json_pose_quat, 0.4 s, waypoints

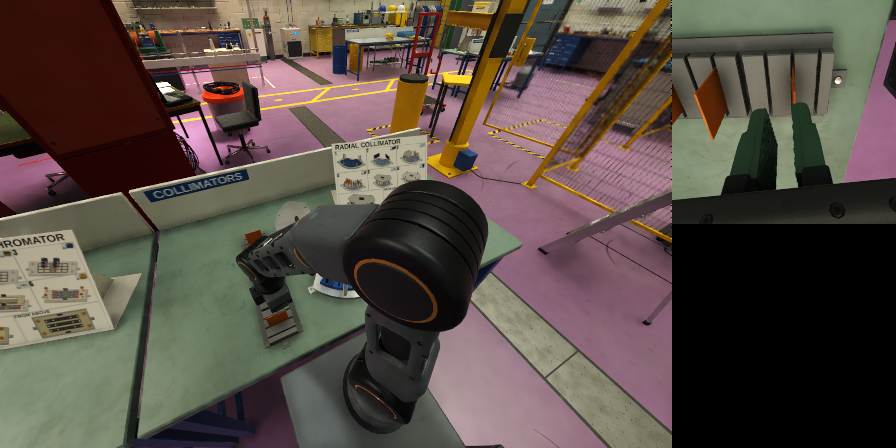R 322 142 120, 1 -1 -100, -99 -12 -1, 16. Base. Camera 13 130 674, 63 -32 -71, -45 -89 0
{"arm": {"position": [0.322, 0.142, 0.120], "rotation": [0.001, 0.749, -0.662, 0.005], "gripper": 0.016}, "base": [0.000, 0.000, 0.000]}

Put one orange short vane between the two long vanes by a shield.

{"arm": {"position": [0.314, 0.180, 0.102], "rotation": [-0.004, 0.698, -0.716, 0.003]}}
